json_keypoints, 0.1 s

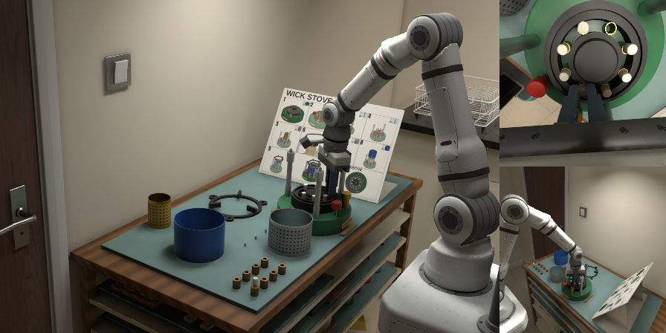R 468 -157 111, 0 0 -100, 78 -63 0, 11. Base. Camera -226 1359 815, 50 -79 -36, -83 -55 5
{"arm": {"points": [467.4, -157.0, 230.7, 455.6, -147.3, 110.6, 479.5, -166.6, 110.7]}, "base": [0.0, 0.0, 0.000]}

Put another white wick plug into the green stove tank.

{"arm": {"points": [468.3, -156.7, 226.0, 457.8, -147.8, 106.0, 479.4, -165.3, 106.0]}}
